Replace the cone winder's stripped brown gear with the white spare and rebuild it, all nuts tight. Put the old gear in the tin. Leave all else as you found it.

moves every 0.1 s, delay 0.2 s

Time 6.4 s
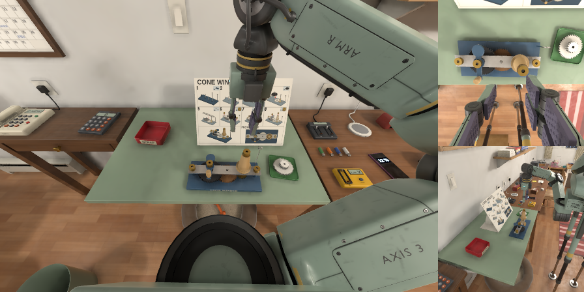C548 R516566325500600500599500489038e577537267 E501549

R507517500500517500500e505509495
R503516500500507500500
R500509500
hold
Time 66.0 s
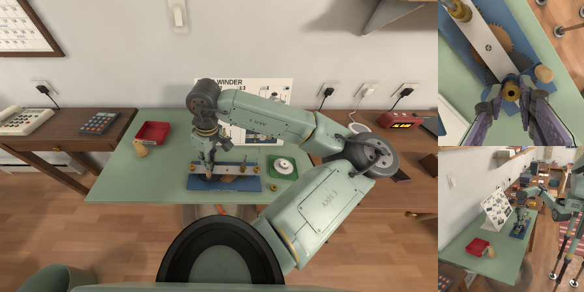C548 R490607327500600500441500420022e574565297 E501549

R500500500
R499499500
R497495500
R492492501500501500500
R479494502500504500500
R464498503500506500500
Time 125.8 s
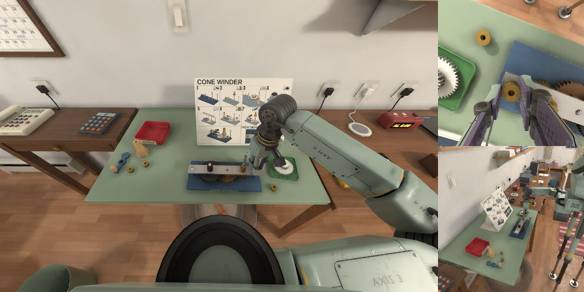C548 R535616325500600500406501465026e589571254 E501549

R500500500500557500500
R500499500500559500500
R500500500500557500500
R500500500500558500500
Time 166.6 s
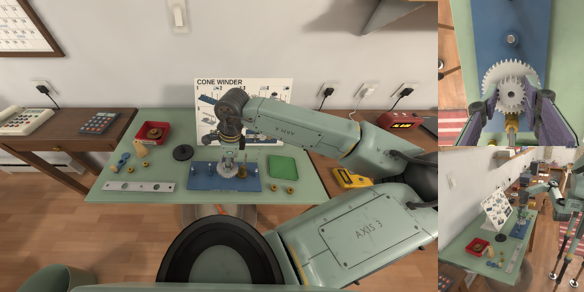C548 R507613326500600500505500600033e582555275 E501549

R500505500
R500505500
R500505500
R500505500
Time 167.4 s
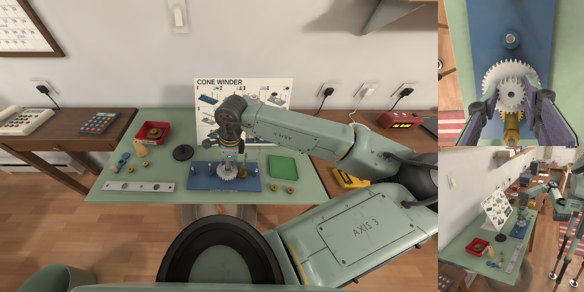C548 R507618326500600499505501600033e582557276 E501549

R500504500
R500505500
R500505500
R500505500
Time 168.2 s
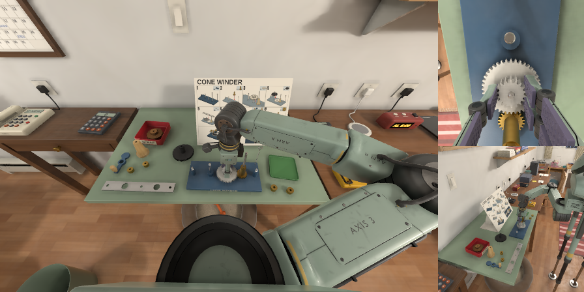C548 R507622326500600500505500600033e582559277 E501549

hold
R500500500500500500517
hold
hold
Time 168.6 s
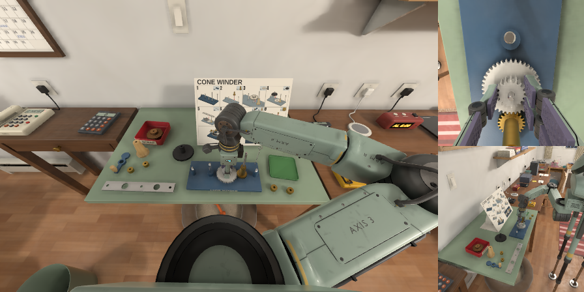C548 R507623326500600500505500600034e582559277 E501549

hold
hold
hold
hold
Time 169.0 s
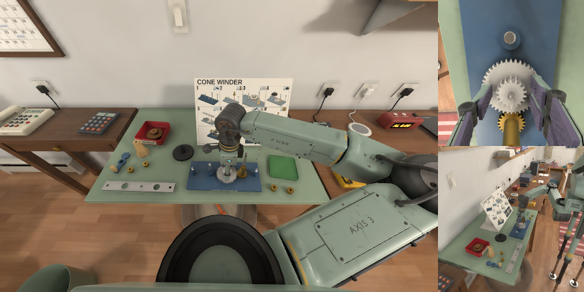C548 R507623326500600500505500600050e582559277 E501549

hold
R500489500
R500477500
R497470502
R491469505500500500497
R481472512
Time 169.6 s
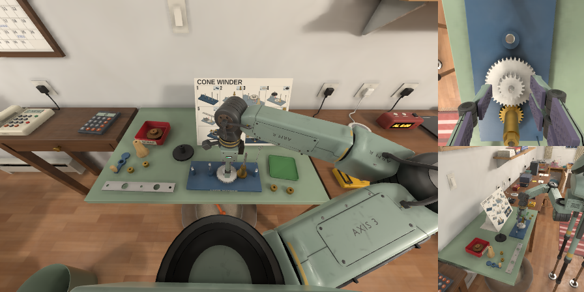C548 R507616326500600500505500600050e582557276 E501549

R471477519500500500495
R459484526
R451490530500500500496
R446497533
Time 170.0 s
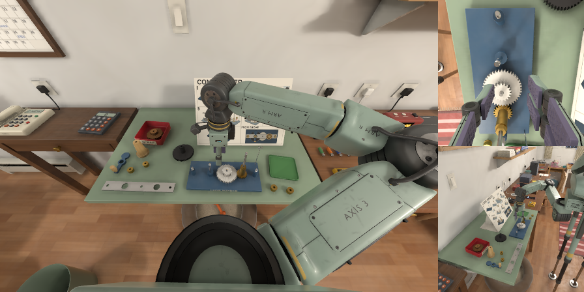C548 R497605332500600500505500600045e576550285 E501549

R446503534501500500496
R447509533
R450514531
R458519527
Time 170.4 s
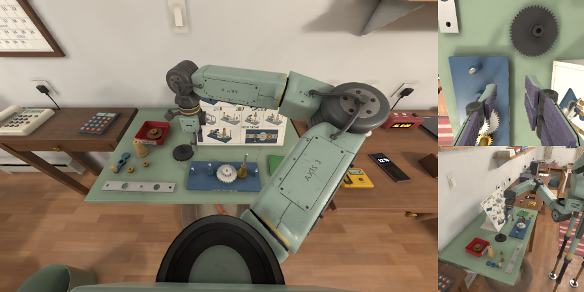C548 R474604347501600499505501600038e559545307 E501549

R470521519
R483520511
R493517505
R499511502
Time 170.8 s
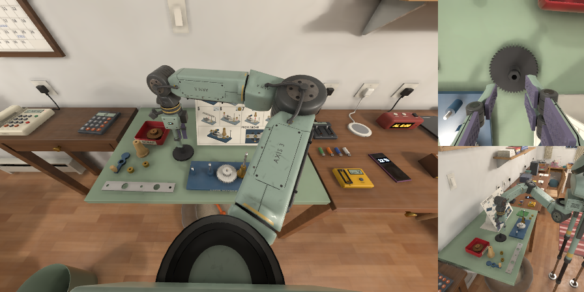C548 R458612357501600499505501600038e542547322 E501549

hold
hold
hold
R501508500
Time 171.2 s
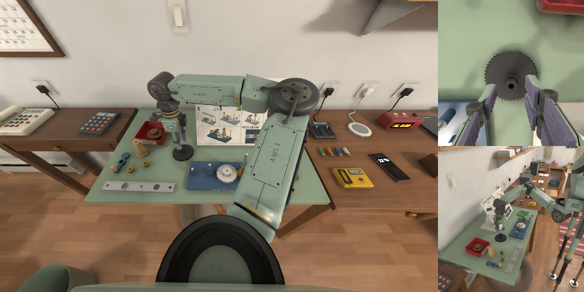C548 R457616358500600500505500600038e540550323 E501549

R501516500
R500520500
R500520499
R500517500
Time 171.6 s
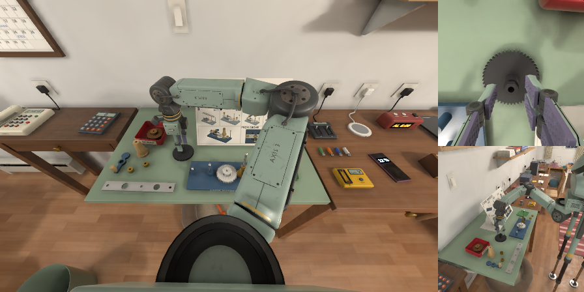C548 R457620358500600500505500600038e541551324 E501549

R500513500
R500507500
hold
hold
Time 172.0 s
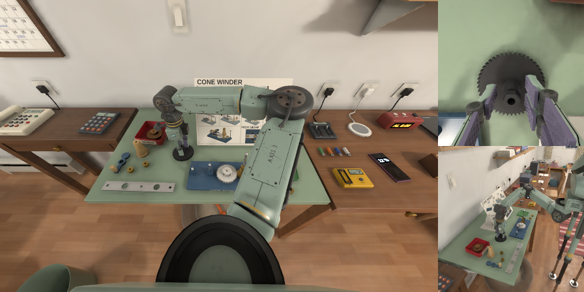C548 R457627357500600500505500600038e541555325 E501549

R500500500500499500476
hold
hold
hold
hold
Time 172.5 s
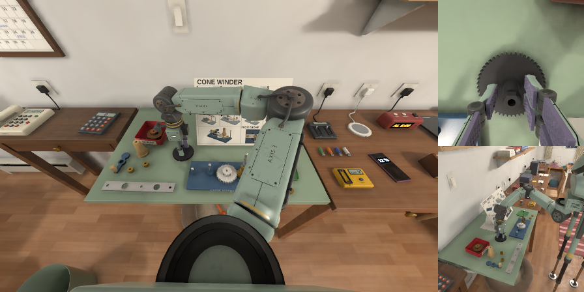C548 R457627357500600500504500600032e541555325 E501549

hold
hold
hold
R500500500500500500490
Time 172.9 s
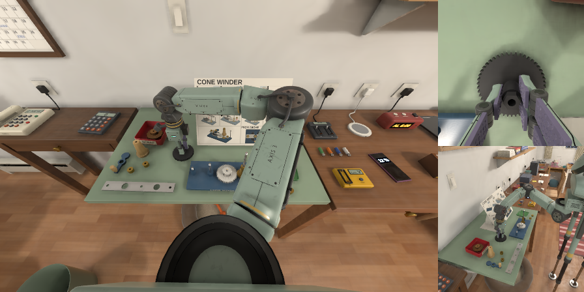C548 R457627357500600500504500600021e541555325 E501549

hold
hold
hold
hold
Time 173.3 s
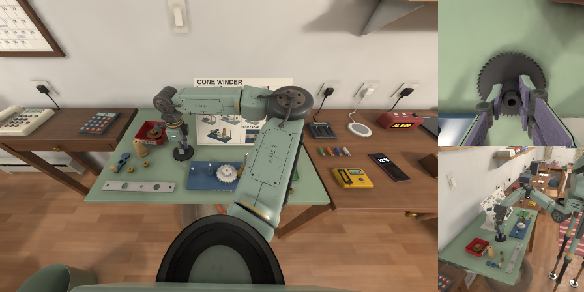C548 R457627357500600500504500600021e541555325 E501549

R501488499
R503476497
R510465491
R517460484
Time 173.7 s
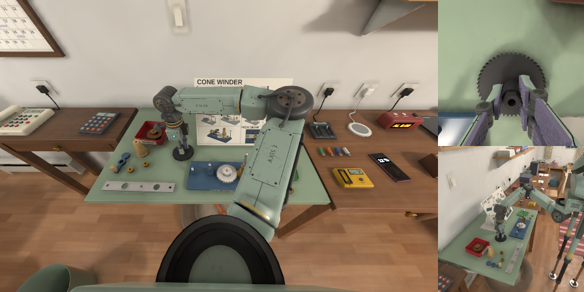C549 R457626357500600500504500600020e541554324 E501549

R526459477499499500500e527489478
R532462470499498500500e535503476
R537468466499498500500e537504471
R539474465499498499500
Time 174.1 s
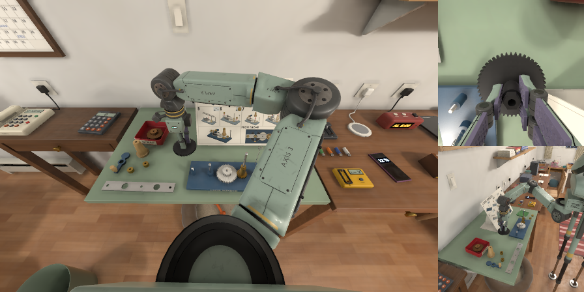C548 R464609351500600501504499600020e549547317 E501549

R540481463499498499500
R537488465
R530497473499499500500
R520505482e517501476
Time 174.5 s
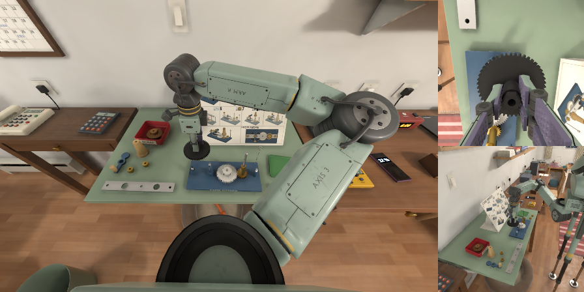C548 R481597336500600501501499600020e564547302 E501549

R511512490498499499500e509499486
R505514495e504502495
R501509499e502503499
hold
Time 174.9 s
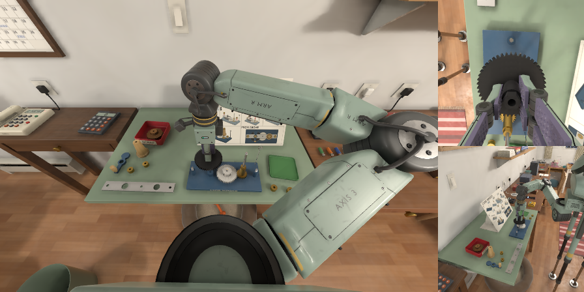C548 R490599327500600500500500600020e572548291 E501549

hold
R500500500
R500502500
R500504500501500500500
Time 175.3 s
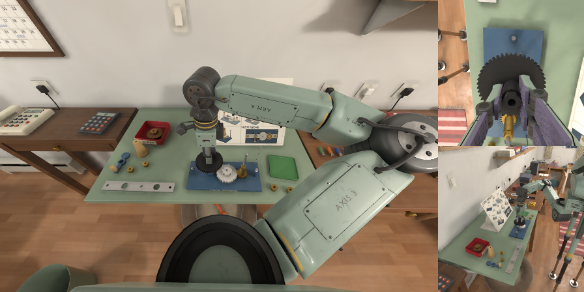C548 R490601326500600500499500600020e573549291 E501549

R500505500
R501505500
R500505500
R500505500
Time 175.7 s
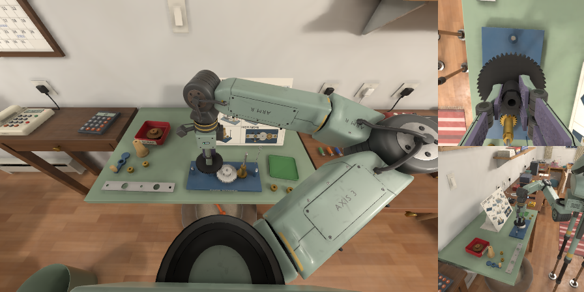C548 R490603326500600501499499600020e573550291 E501549

R500505500
R500505500
R500505500
R500505500
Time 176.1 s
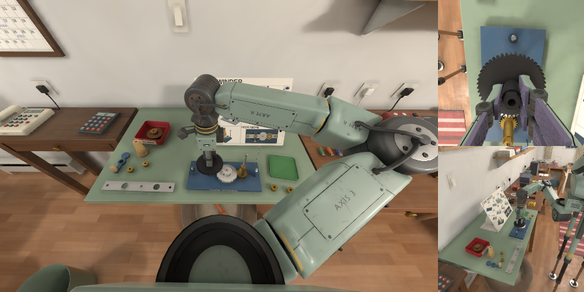C548 R490605326500600500499500600020e573551291 E501549

R500505500
R500505500
R500505500
R500505500
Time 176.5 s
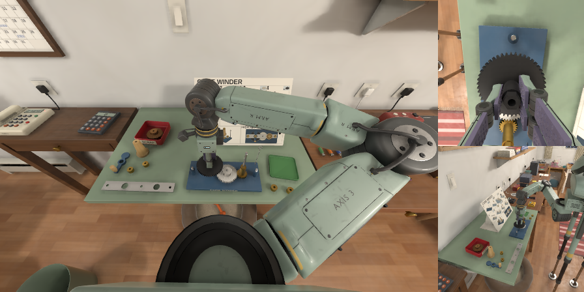C548 R490608327500600500499500600020e574552292 E501549

R500505500
R500505500
R500505500
R500505500
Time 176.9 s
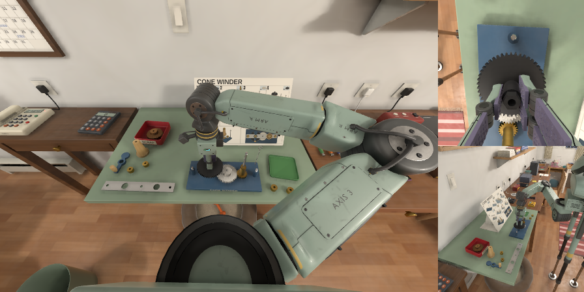C548 R490610327500600500499500600020e574553292 E501549

R500505500
R500505500
R500504500
R500505500
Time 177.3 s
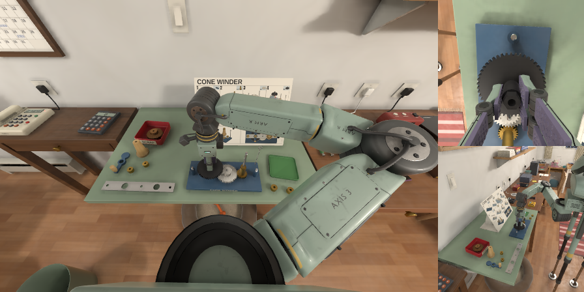C548 R490612327500600500499500600020e574554292 E501549

R500505500
R500505500
R500505500
R500505500
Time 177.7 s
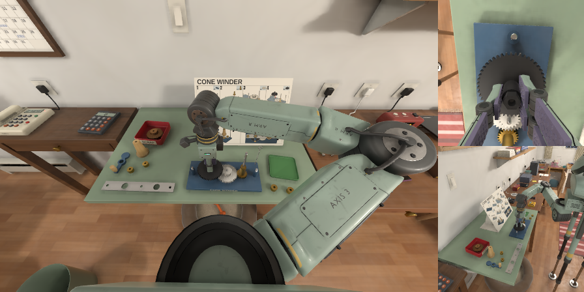C548 R490615327500600500499500600020e574555292 E501549

R500505500
R500505500
R500505500
R500504500
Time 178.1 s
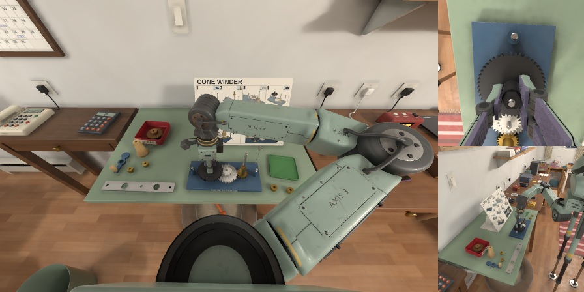C548 R490617327500600500499500600020e574556293 E501549

R500502500
hold
hold
R500500500500501500515
hold
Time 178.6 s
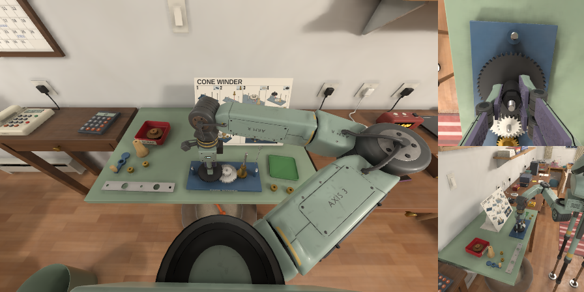C548 R490619327500600501499499600020e574556293 E501549

hold
hold
hold
hold
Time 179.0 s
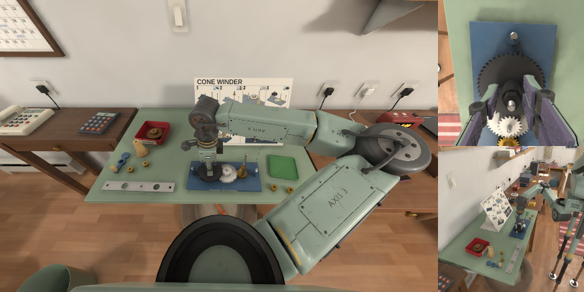C548 R490619327500600501500499600036e574556293 E501549

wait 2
R500488500
R500476500
R500471500
R498475499
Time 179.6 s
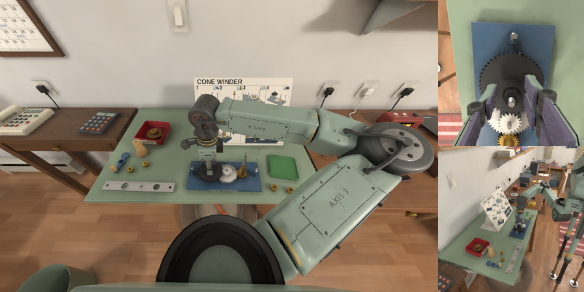C549 R490615327500600501500499600036e574555293 E501549

R488483498
R475490496500500500504
R457497493
R445501491499501500506e459489545
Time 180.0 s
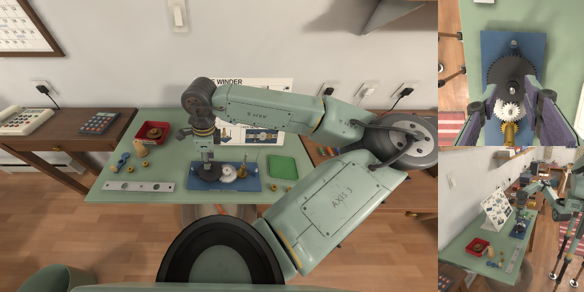C548 R487606326500600501500499600036e572550293 E501549

R437504489e449493551
R435507489500501500503e442506553
R434510489e438509548
R436512489500501501503
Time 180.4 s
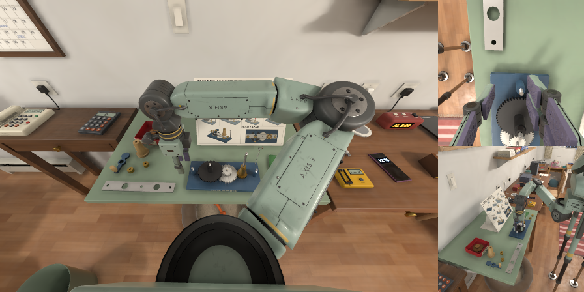C548 R463607322501600500501500600044e556546311 E501549

R437514489500502502500
R439516490
R447519491
R460520493
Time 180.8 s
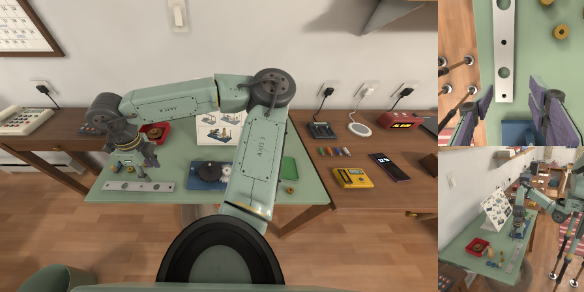C548 R435612317501600500503500600049e528546328 E501549

R476520496500501501500
R490518499
R498511500
hold
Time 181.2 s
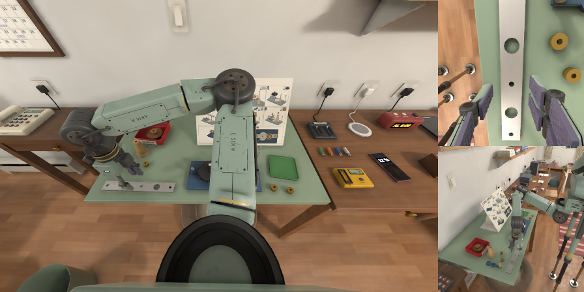C548 R420620315501600499504500600049e508548333 E501549

hold
R500510501
R500520501
R500523500
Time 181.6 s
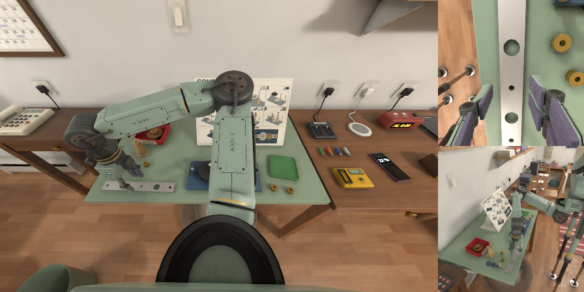C548 R420622315500600500504500600049e508550334 E501549

R501518500
R501510500
R500503500
hold
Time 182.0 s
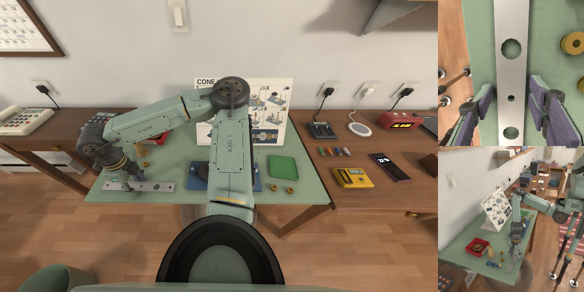C548 R420631315500600499504501600049e507554335 E501549

R500500500500500500478
hold
hold
hold
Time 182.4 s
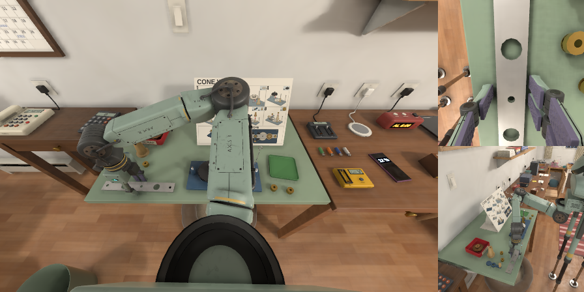C548 R420631315500600500504500600045e507554335 E501549

hold
hold
hold
hold
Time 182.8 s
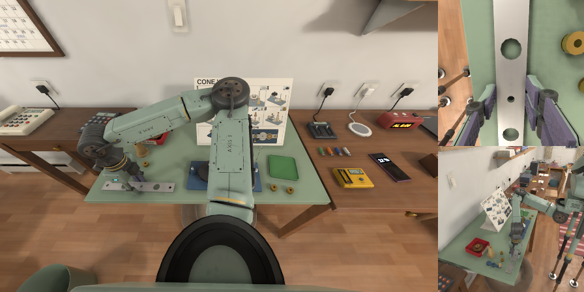C548 R420631315500600500504500600038e507554335 E501549

hold
hold
hold
R501488501
R504475501
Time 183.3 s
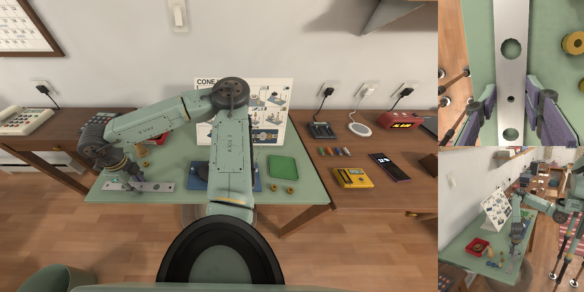C548 R420631315500600500504500600037e507554335 E501549

R514463502
R524456503
R535455505e539498492
R543458506e546507491
